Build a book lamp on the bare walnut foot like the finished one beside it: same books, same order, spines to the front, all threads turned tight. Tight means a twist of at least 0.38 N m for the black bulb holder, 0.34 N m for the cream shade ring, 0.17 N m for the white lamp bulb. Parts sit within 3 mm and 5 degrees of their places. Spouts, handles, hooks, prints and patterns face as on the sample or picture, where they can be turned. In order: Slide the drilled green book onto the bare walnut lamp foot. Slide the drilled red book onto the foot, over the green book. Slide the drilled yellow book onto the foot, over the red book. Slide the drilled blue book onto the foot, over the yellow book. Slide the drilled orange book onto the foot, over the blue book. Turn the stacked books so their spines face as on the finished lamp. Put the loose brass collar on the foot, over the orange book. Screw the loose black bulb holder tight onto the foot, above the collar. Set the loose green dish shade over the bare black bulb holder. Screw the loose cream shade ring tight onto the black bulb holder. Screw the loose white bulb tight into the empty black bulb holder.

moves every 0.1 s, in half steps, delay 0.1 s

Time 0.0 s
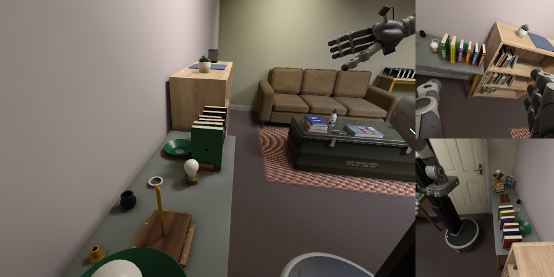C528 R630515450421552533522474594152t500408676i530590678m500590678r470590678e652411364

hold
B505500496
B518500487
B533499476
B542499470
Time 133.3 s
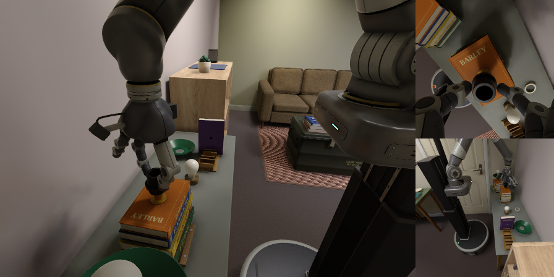C528 R473570337499600500422499563044t500465675i530624657m500533678r470625657e544432350

R500500500500390500500
R502500500500390500500
R502500502502388500500
R500500502502388500500
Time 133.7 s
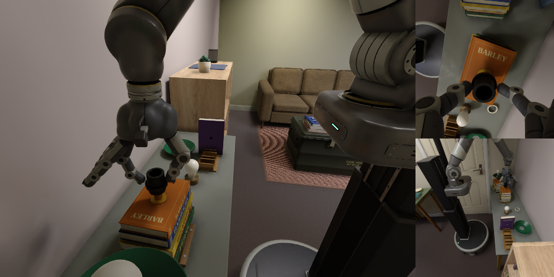C528 R473570336499600500402499481044t500465675i530624657m500533678r470625657e542432358

R500500500500390500500
R500500500500390500500
R500500502500392500500
R500500502502394500500
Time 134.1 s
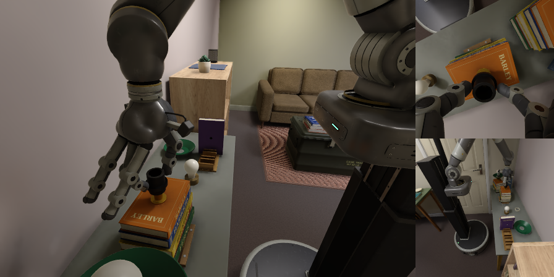C528 R473570337499600500451499413044t500465675i530624657m500533678r470625657e540433366

R500500500502394500500
R500500500500394500500e489512541
R500500500500394500500
R500500502500396500500
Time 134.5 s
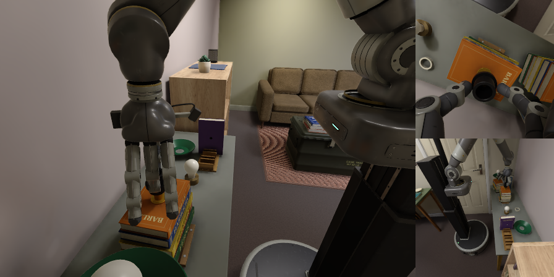C528 R473570337499600500532500405044t500465675i530624657m500533678r470625657e538435374

R500500500500402500500
R500500500502414500500t500502500m500497500
R500500500502436500500t500511500m500488500
R500500500500458500500
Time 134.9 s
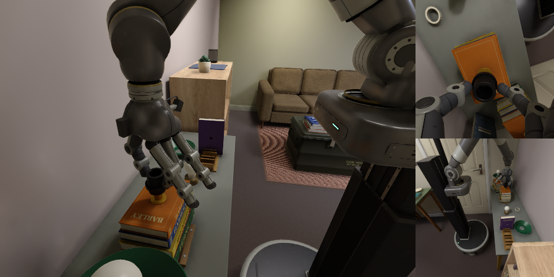C528 R474570337499600500588501452044t500465675i530624657m500532678r470625657e536438381

R500500500500480500500t500507501m500499500
Rt500506497i500499501m500485494r500497503
Rt500517493i500495504m500469486r500493506
Rt500525488i500492507m500457478r500493506
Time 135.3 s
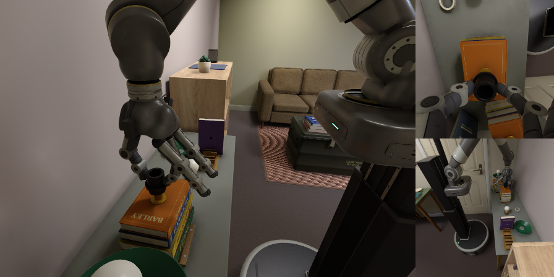C528 R473569337499600500596501471035t500470676i530624657m500529679r470624657e536438382

R500500500500502500500i500493506m500459480r500492506
R500500500500522500500t500527490i500492506m500458480r500492506
R500498500500550500500i500491506r500492506
R500498500500572500500t500526490i500493505r500492505
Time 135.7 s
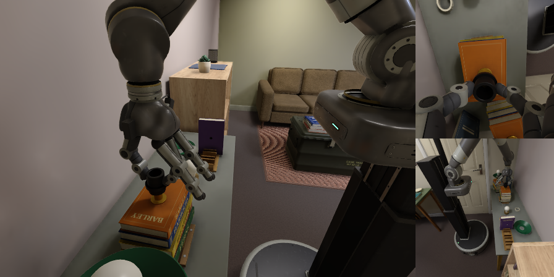C528 R473570337500600500593500464033t500471675i530616665m500527677r470615665e536438382

R500498500498586500500i500492505r500492505
R500498500498570502500i500492505r500492505
R502498500500546502500i500494503m500458480r500492505
R500500500500486500500i500495502r500493504
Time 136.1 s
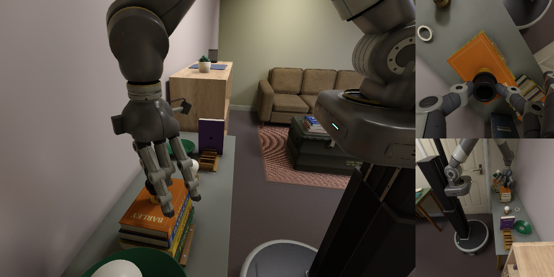C528 R473570337500600500562500421032t500471675i530606671m500527677r470605671e537436377

Ri500496502
Ri500494503
hold
Rr500498501
